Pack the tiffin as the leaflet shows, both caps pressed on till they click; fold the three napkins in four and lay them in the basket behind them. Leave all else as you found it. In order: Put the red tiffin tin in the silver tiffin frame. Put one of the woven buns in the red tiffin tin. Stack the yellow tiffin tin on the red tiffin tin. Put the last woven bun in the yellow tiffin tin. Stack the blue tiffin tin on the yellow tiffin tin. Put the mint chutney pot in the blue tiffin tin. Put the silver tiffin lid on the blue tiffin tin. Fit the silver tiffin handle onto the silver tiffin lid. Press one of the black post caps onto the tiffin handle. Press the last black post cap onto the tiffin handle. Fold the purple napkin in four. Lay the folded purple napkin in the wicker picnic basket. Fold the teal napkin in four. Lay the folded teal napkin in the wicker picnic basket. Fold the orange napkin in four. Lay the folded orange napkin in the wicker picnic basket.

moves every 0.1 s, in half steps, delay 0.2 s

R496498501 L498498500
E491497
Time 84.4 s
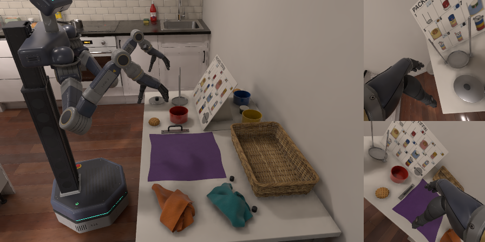C534 R470635495500600500595500531096t515488623i521606624m504606625r487607622l472604602e399635450 L467647616500600500405500469096t515512623i521394624m504394625r487393622l472396602e395651584

R498498502 E467491
R498498502 L496500503 E434481
E401472
E378465
E367462
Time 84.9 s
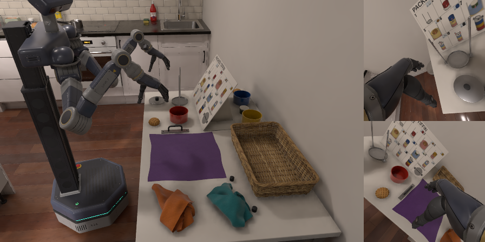C534 R470635495500600500595500531096t515488623i521606624m504606625r487607622l472604602e399634450 L467648616500600500405500469096t515512623i521394624m504394625r487393622l472396602e395651584

E372464
E391469
E423478
hold
hold
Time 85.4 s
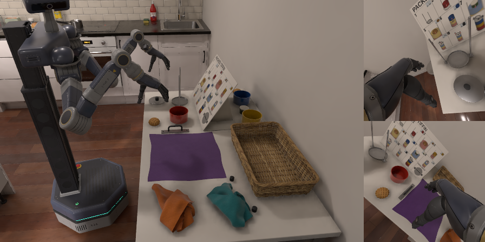C534 R470635495500600500595500531096t515488623i521606624m504606625r487607622l472604602e399634450 L466648616500600500405500469096t515512623i521394624m504394625r487393622l472396602e395651584

hold
hold
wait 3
E503500
E515500
E534499
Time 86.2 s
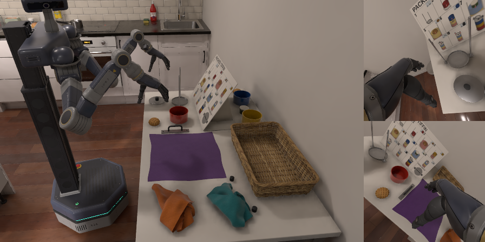C534 R470635495500600500595500531096t515488623i521606624m504606625r487607622l472604602e399634450 L467648616500600500405500469096t515512623i521394624m504394625r487393622l472396602e395651584

E557498
E580498
E602497
E622496
E640496
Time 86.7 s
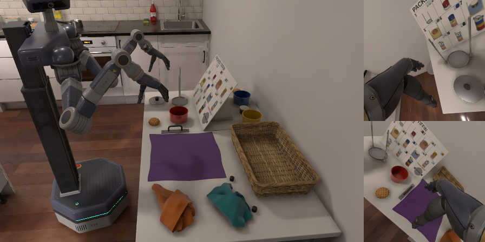C534 R470635495500600500595500531096t515488623i521606624m504606625r487607622l472604602e399634450 L467648616500600500405500469096t515512623i521394624m504394625r487393622l472396602e395651584

E655495
E667495
E675495
E681495
E682494
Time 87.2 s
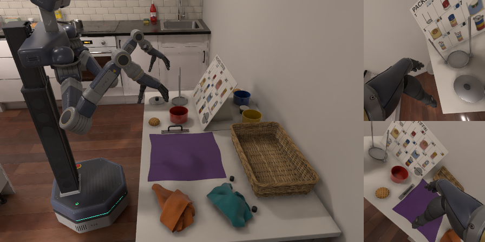C534 R470635495500600500595500531096t515488623i521606624m504606625r487607622l472604602e399634450 L467648616500600500405500469096t515512623i521394624m504394625r487393622l472396602e395651584

E680494
E674495
E664495
E652495
E636496
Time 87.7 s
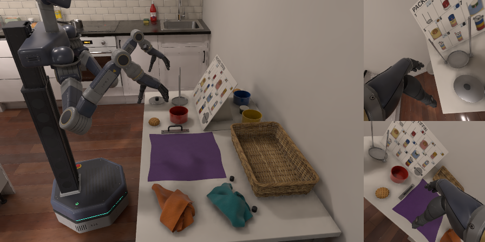C534 R470635495500600500595500531096t515488623i521606624m504606625r487607622l472604602e399634450 L467648616500600500405500469096t515512623i521394624m504394625r487393622l472396602e395651584

E618497
E596497
E574498
E549498
hold
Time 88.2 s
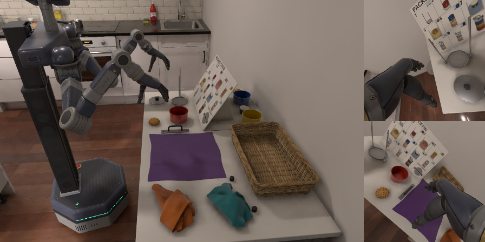C534 R470635495500600500595500531096t515488623i521606624m504606625r487607622l472604602e399634450 L467648616500600500405500469096t515512623i521394624m504394625r487393622l472396602e395651584

hold
hold
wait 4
E497501
E482503
E458507
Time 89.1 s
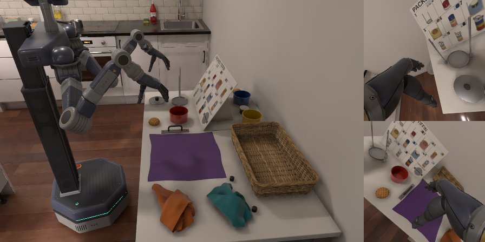C534 R470635495500600500595500531096t515488623i521606624m504606625r487607622l472604602e399634450 L467648616500600500405500469096t515512623i521394624m504394625r487393622l472396602e395651584

E429512
E400516
E375520
E355524
E342526
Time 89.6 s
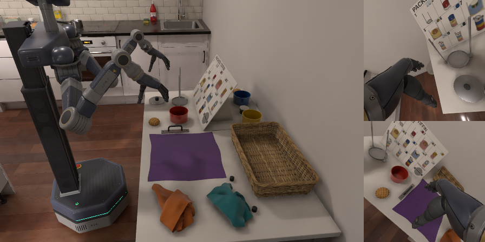C534 R470635495500600500595500531096t515488623i521606624m504606625r487607622l472604602e399634450 L467648616500600500405500469096t515512623i521394624m504394625r487393622l472396602e395651584

E335527
E335527
E342526
E356524
E376520
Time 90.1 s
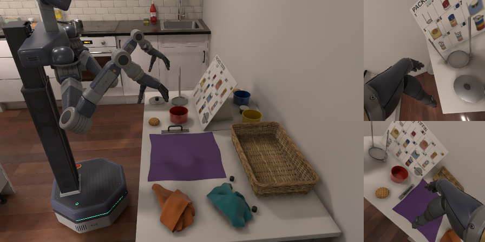C534 R470635495500600500595500531096t515488623i521606624m504606625r487607622l472604602e399634450 L467648616500600500405500469096t515512623i521394624m504394625r487393622l472396602e395651584

E402516
E432511
hold
hold
hold
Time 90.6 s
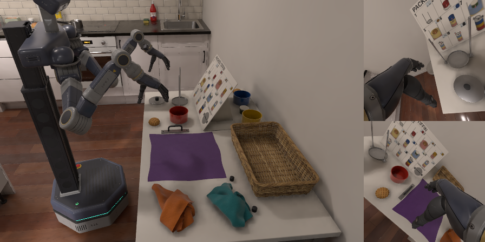C534 R470635495500600500595500531096t515488623i521606624m504606625r487607622l472604602e399634450 L467648616500600500405500469096t515512623i521394624m504394625r487393622l472396602e395651584

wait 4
Ri500501500
Rt500495498i500506497m500503498r500501500
Rt497487494i500514493m500510495r500506497l500503498
Rt500481488i500520487m500514491r500511493l500507495
Rt501481486i500520486m500520486r500519487l498515488
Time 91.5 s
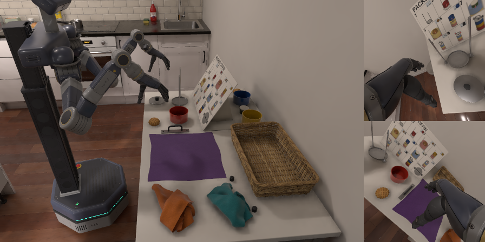C534 R470635495500600500595500531096t515487623i521606624m504607625r487607622l472604602e399634450 L467648616500600500405500469096t515512623i521394624m504394625r487393622l472396602e395651584

Rt499488489i500513489r500514489l498516486
Rt498495494i500506493m500509492
Rt499498498r500506494
Rt501499499r500505496l499504495
R498500504t502499499i500501499 L496498502
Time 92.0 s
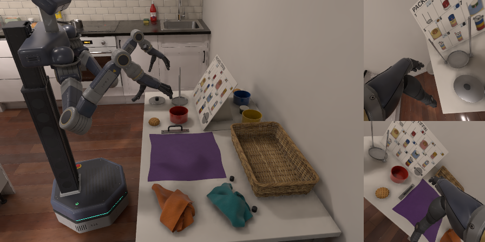C534 R470635495500600500595500531096t513464607i521629609m504629610r487626608l470621588e399634450 L467648616500600500405500469096t515512623i521394624m504394625r487393622l472396602e395651584

R502502510500502500500 L494498506500504500500
R506504518498504500500t501501500i500500501r500499501l500500499 L492498514500510500500
R515508532496508498500t500504503i500498502m500499501 L491498526500516500500
R523512545496510498500t500501500i500499500m501500500r500498502l500499501 L487498536500522500500
R529516555496512498500t500505504i500497502m500498501l500501499 L483496542498528498500
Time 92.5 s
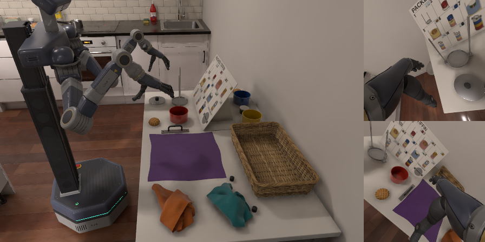C534 R471636497499600500595501530096t515463606i521630607m504630608r487630605l470624585e401634451 L466647617500600500404500472096t515512623i521394624m504394625r487393622l472396602e395651584

R532518559496514498500t500502502i500497502m500497503r500497502l500501500 L481496546498530498500
R532520561496514498500t500503503m500499501r500498502 L481496548500530500500
R532520559496514498500t500498499i500501500r500500501l500499501e551484531 L479496549500530500500
R532520559496514500500t500501501i500501500m500499500r500498502e551480533 L479496547500532500500
R534520561496514498500t500507504i500496502m500497502r500497502l501498502 L481496546500532500500
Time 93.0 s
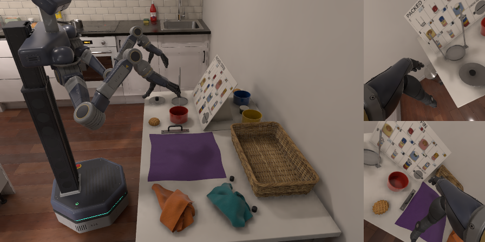C534 R479641511500600496598500518096t515468610i521626610m504627610r487627607l470622587e413632457 L462647628500600500400500497096t515512623i521394624m504394625r487393622l472396602e400650592

R534520561496514498500t500502502i500496503m500496504r500497502 L481496549500530500500
R532520561496514498500t500503502i500497502m499500500r500497502l501498503 L481498548500530500500e521478541
R532518561496514498500t500496498i500502499m500501500r500499501l500501499 L481496550500530500500e525456521
R531522557496514498500t500501501i500498502m500496503r500498502l501498502 L481496548500530500500e532418495
R527534551496510498500i500497503m500496504 L481496546500532500500e532400489
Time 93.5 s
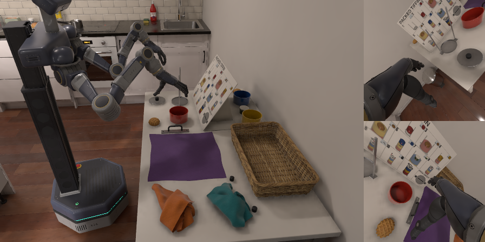C534 R488646526500600493600501506096t515471612i521623612m504625613r487624610l471620589e427628468 L458646640500600500403500524096t515512623i521394624m504394625r487393622l472396602e405646604

R521544545498508498500t500504503i500498501m500499500 L481496541500532500500e526404503
R515546534t500511506i500494502m500498500 L483496538500528500500e518418516
R511542524t500501500i500500501m500499501 L485496534500524500500e513434524
R504530514t500501501i500498502m500498502 L489496524502516500500e506460518
R500516506t500492496i500503499m500501500l500501499 L492498512502508500500e502480508
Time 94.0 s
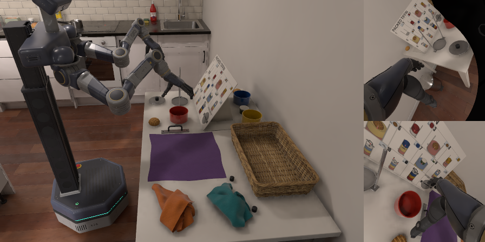C534 R497657540500599489600500496096t515475615i521620614m504623614r488622612l472618591e435629480 L454646653500600499415501553096t515512623i521394624m504394625r487393622l472396602e413623605

R498508502t500496498i500501499m500500501l500501500 L496498504
Ri500501499
L498500502500500500500
hold
hold
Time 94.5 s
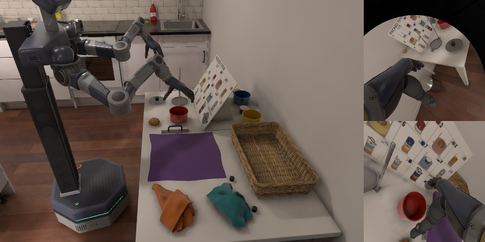C534 R498662542500599490600500496096t516472614i521621614m504622616r488622612l471618591e435632481 L452645656500600500420500560096t515512623i521394624m504394625r487393622l472396602e413617607

hold
R496494500 L494498500
hold
R496496502
hold
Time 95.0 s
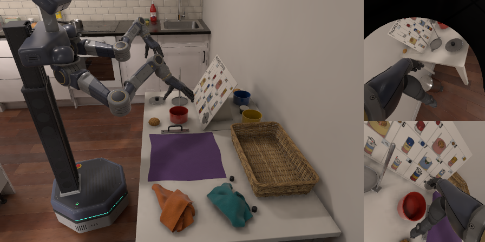C534 R498661542500599490600500496096t516472614i521621614m504622616r488622612l472617592e435631481 L452645656500600500420500560096t515512623i521394624m504394625r487393622l472396602e413617607

hold
R498504500
R498508500i500502499m500499500r500499500l500501499
R498516500t500501501i500500501
R498524500t500502501i500498502m500499501r500499501l499500500
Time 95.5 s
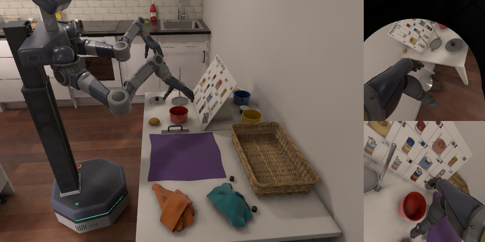C534 R497662542500599490600500496096t516472614i521621614m504622616r488622612l472617592e435632481 L452645656500600500420500560096t515512623i521394624m504394625r487393622l472396602e413617607

R498534500t500504502i500498501m500498501l500499500
R498538500t500502501i500498501r500498501l500499501
R498538500t500503501i500498501
R498536500t500506503i500495503m500498501r500499501
R498534500t500510504i500494503m500497501e498510502
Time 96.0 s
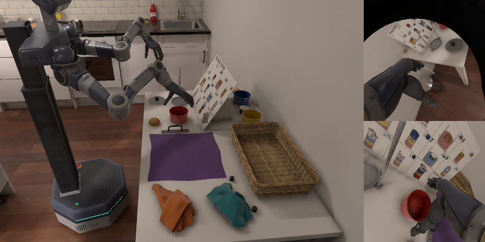C534 R498670542500599490600500496096t515475616i521619616m504619617r488620613l472615594e434636481 L452645656500600500420500560096t515512623i521394624m504394625r487393622l472396602e413617607

R498528502500500500500t500499500i500501500m500500501
R498518500t500495498i500503499m500501500r500499500
R498510500r500499500
R498506500
hold
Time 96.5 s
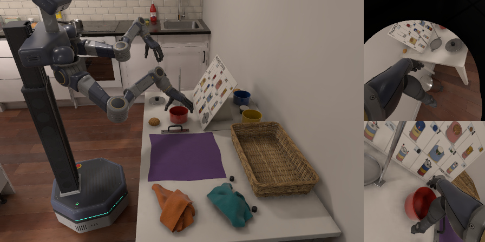C534 R498678542500599490600500496096t515478617i521618617m504618618r488619614l472616594e432640481 L452645656500600500420500560096t515512623i521394624m504394625r487393622l472396602e414617607

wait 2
Rt500505503i500494504m500495504r500496503l500495504
Rm500495503
Ri500493504m500494504r500496503l500495504
Ri500493504m500494503r500496503l500495504
Ri500494504m500495503r500495503l500495503
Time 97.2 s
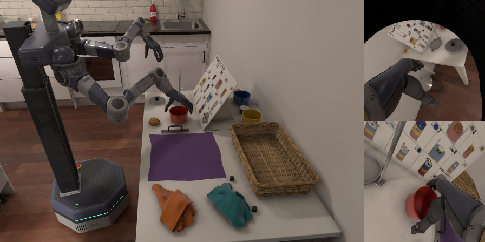C534 R498679542500599490600500496096t515479618i521614620m504615621r488616616l472612597e432640481 L452645656500600500420500560096t515512623i521394624m504394625r487393622l472396602e414617607

Rt500501501i500493503m500495503r500495503l500495503
Rt500502501i500499500m500495502r500494503l500495503
Rt500505503m500494501r500495502l500498502
Rt500505503m500494500r500495501
Rt500505503m500495500r500495500l500499501
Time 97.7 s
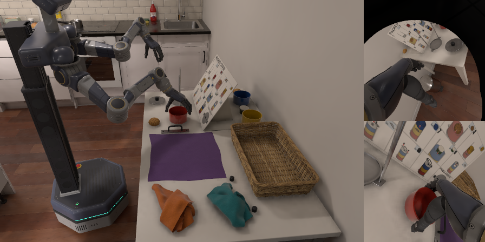C534 R498679542500599490600500496096t515482620i521605624m504607625r488609621l472605602e432640481 L452645656500600500420500560096t515512623i521394624m504394625r487393622l472396602e414617607

Rt500506502i500501500m500495500r500495500l500498501
Ri500499500m500499500l500497502
Rt500511503i500495502m500497501
Rt500517504i500492502m500494501
Rt500517504i500493502m500493501r500497501
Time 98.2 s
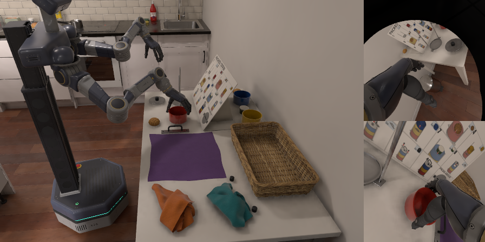C534 R498679542500599490600500496096t515487623i521607623m504603625r488601622l472601604e432640481 L452645656500600500420500560096t515512623i521394624m504394625r487393622l472396602e414617607

Rt499520504i500490503m500487500r500496501l500497502
Rm500486500r500495501l500496502
Rr500496501
Ri499492502m501488500
hold
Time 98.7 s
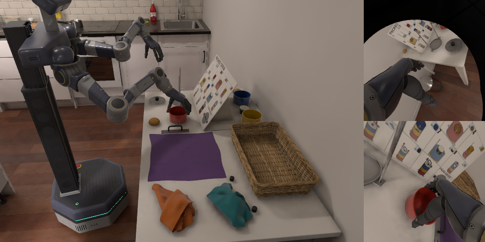C534 R498679542500599490600500496096t516489623i521603625m503602625r487601622l472596606e432640481 L452645656500600500420500560096t515512623i521394624m504394625r487393622l472396602e414617607

hold
R496492500
R494482500498498500500
R494466500
R488456504500498500500t497520504r501497500
R474454513
R459460521
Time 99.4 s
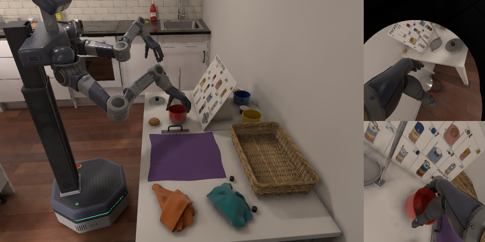C534 R497674542500599489600500497096t516489623i521602625m504602625r487601622l472596606e433639481 L452645656500600500420500560096t515512623i521394624m504394625r487393622l472396602e414617607

R449474527e508488506
R443488531
R441494534
R441494534
R445494537
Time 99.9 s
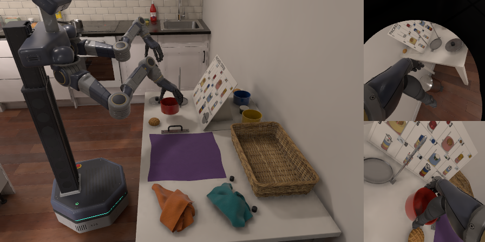C534 R485667549500599489600500497096t514488623i521602625m504602625r487601622l472596606e434636482 L452645656500600500420500560096t515512623i521394624m504394625r487393622l472396602e414617607

R451494545t500521505i499494502r501496501
R461494553e523492547
R474496561e525488555
R486498564e524490561
R494498566
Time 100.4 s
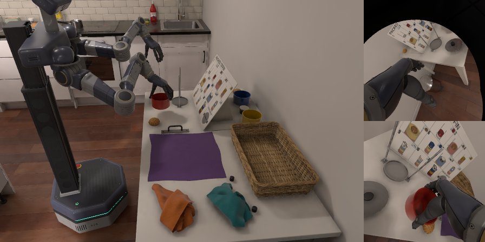C534 R473666561500599489600500497096t515488623i521604625m504602625r487601622l472596606e438636490 L452645656500600500420500560096t515512623i521394624m504394625r487393622l472396602e414617607

R498498566
R500498566
R500498566
R500496566e508486562
R506496564e505484558
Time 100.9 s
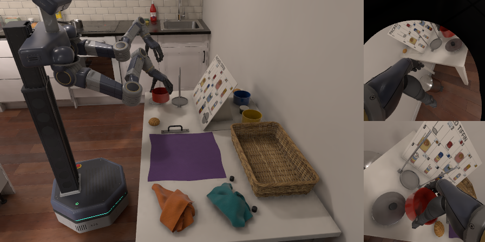C534 R472666579499599489600500497096t515488623i521604625m504602625r487601622l472596606e443634508 L452645657500600500420500560096t515512623i521394624m504394625r487393622l472396602e414617607

R513498556t498520504i498491502r502497500e503484552
R527498535
R538498513
R534498501
R520498497t499519504i499494502m501488501r501495501
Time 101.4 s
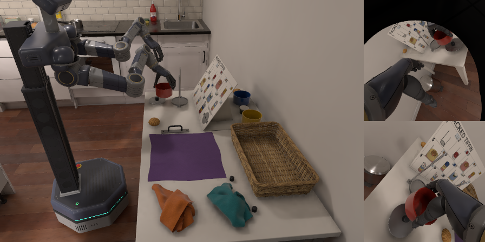C534 R477666593499599489600501497096t515489623i521602625m504602625r488601622l472596606e445631522 L452645657500600500420500560096t515512623i521394624m504394625r487393622l472396602e414617607

R508498498
hold
hold
Rr500497500
hold
hold
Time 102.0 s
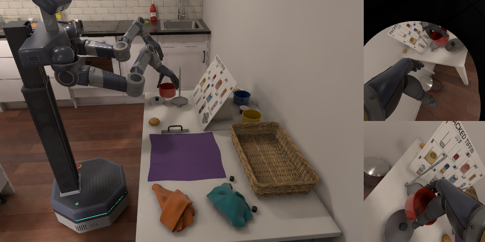C534 R481666593499599489600500497096t515487623i521603625m504601626r488600622l472596606e445630523 L452645657500600500420500560096t515512623i521394624m504394625r487393622l472396602e414617607

hold
hold
R498500498
hold
R498498498
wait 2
R500498500
R506498500
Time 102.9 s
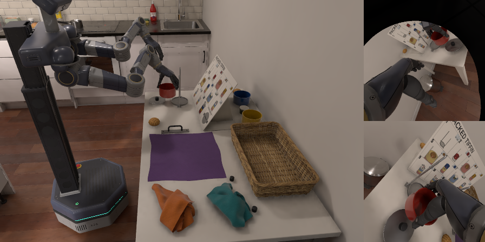C534 R481666593499599489600500497096t515487623i521603625m504601626r488600621l472596606e445630522 L452645657500600500420500560096t515512623i521394624m504394625r487393622l472396602e414617607

R512500500502500500500
R516502500
R520502499504500498500r501496501
R522502501
R522504499
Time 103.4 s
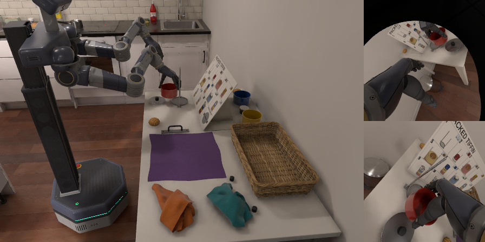C534 R484667593499600490600500497096t515487623i521603625m504601626r488600621l472596606e445630522 L452645657500600500420500560096t515512623i521394624m504394625r487393622l472396602e414617607

R520504499
R520504499
R520504499
R522502499
R522502499
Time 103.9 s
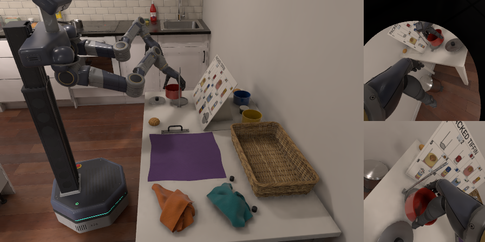C534 R491668593500600491600500497096t515487623i521603625m504601626r488600622l472596606e445631523 L452645657500600500420500560096t515512623i521394624m504394625r487393622l472396602e414617607

R520504499e500494504
R520504499t500520504i499494501m500489500r501497501e500494504
R520504497e500496506
R516508500
R508512500
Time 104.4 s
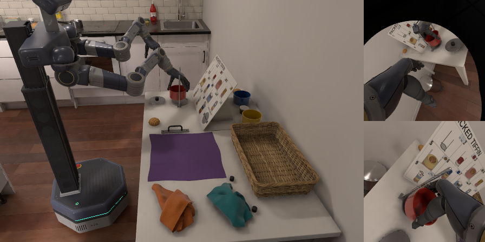C534 R497670593500600491600500498096t515487623i521604625m504601626r488600622l472596606e445630524 L452645657500600500420500560096t515512623i521394624m504394625r487393622l472396602e414617607

R500512498m501491501r501499500
R498508498
hold
hold
hold
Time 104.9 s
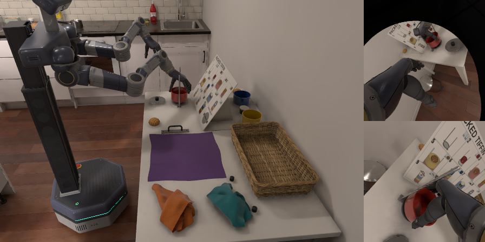C534 R499673593500600491600500498096t515487623i521603625m504600626r488600622l472596606e445631524 L452645657500600500420500560096t515512623i521394624m504394625r487393622l472396602e414617607

R498500500
R500502500
R500504498
R500504498
R500504498
R498504500
R498504500
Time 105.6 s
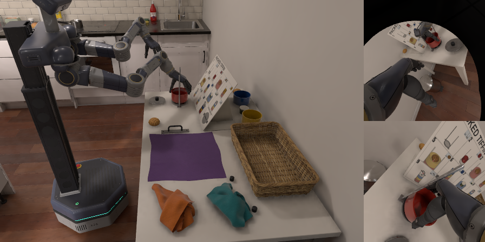C534 R500674593500600491600500497096t515487623i521603625m504600626r488600622l472596606e444631524 L452645657500600500420500560096t515512623i521394624m504394625r487393622l472396602e414617607

R498502500
R498502498
R498504498
R498504498
R498504500
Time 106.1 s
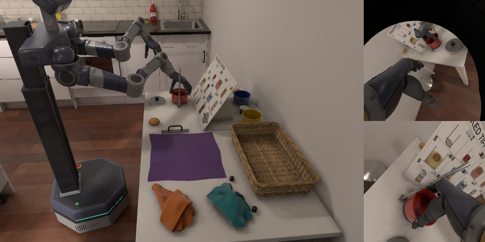C534 R500676593500600491600500498096t515487623i521603625m504600626r488600622l472596606e444632524 L452645657500600500420500560096t515512623i521394624m504394625r487393622l472396602e414617607

R496504500
R496504500
R498502498
R498504498
R498506498
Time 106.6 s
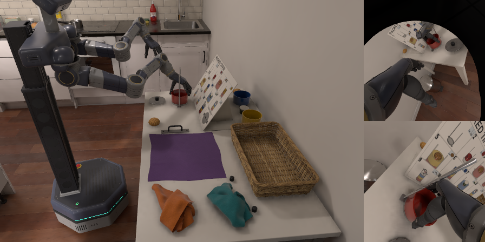C534 R500677594500600492600499498096t515487623i521603625m504600626r488600622l472596606e444633524 L452645657500600500420500560096t515512623i521394624m504394625r487393622l472396602e414617607

R498508498r499498500
R498510498
R500498498500500500500
hold
hold
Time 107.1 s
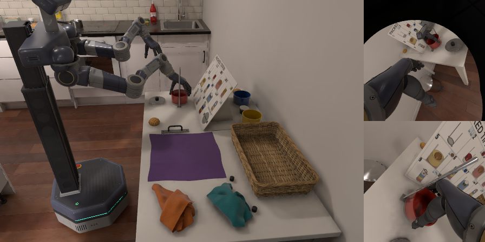C534 R500678594501600492600498498096t515487623i521603625m504600626r488600622l472596606e444633525 L452645657500600500420500560096t515512623i521394624m504394625r487393622l472396602e414617607

hold
hold
R498500498
R498500498500500502500t499518504i500496501m500493500
Rt499507502i500498501m500497500r500499500
Rt500499500i500501500m500501500r500501500
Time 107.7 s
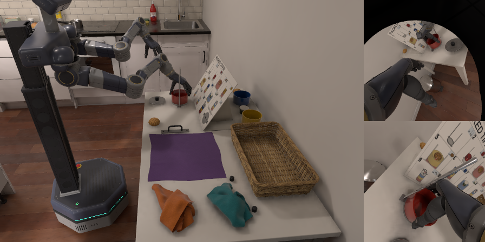C534 R500677593501600492600499498096t515487623i520603625m504600626r487599622l472596606e444633524 L452645657500600500420500560096t515512623i521394624m504394625r487393622l472396602e414617607

Rt500498499i500502499m500502500r500502500l500502499
Rt500498498i500504498m500503500r500503500l500503499
Rt500497498i500505498m500504500r500504500l500504498
Rt500492496i500510495m500512495r500513495l500510494
Rt500494497r500512495l500514491
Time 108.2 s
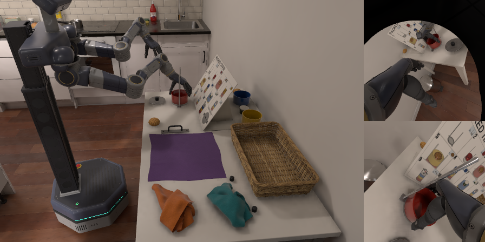C534 R500678593500600491600499498096t515485621i521605624m504603626r487602622l472598606e444633524 L452645657500600500420500560096t515512623i521394624m504394625r487393622l472396602e414617607

Rt500497498m500508495r500510495
Rr500504498
Ri500501499
Rm500501500
hold
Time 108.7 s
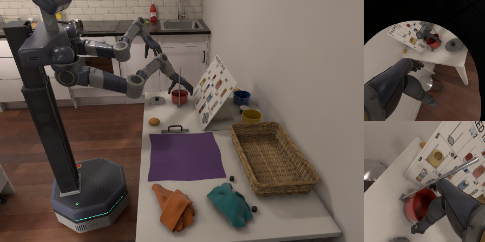C534 R500678593500600491600500498096t515479618i521614619m504615620r487616616l472613596e444633524 L452645657500600500420500560096t515512623i521394624m504394625r487393622l472396602e414617607

hold
R496492498
R496482498
R498466498
R492454500
R472454501
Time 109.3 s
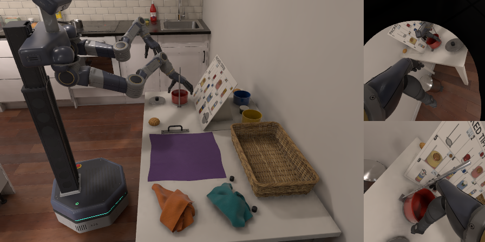C534 R500675593500600491600499498096t515479618i521615619m504616620r487616616l472613596e444633524 L452645657500600500420500560096t515512623i521394624m504394625r487393622l472396602e414617607

R450464501
R436478500e502496490
R430488500
R430492500
R430492498
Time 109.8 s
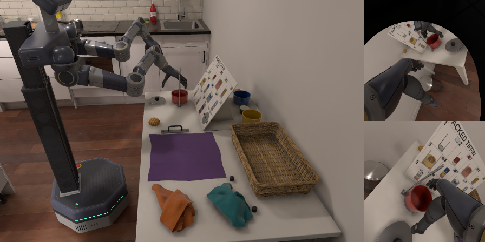C534 R489666593501600492600499498096t515479618i521615619m504616620r487616616l472613596e445630523 L452645657500600500420500560096t515512623i521394624m504394625r487393622l472396602e414617607

R432494490
R437494478e500508482
R457498457498500502500e499506466
R476502439e497510450
R488504430496500502500
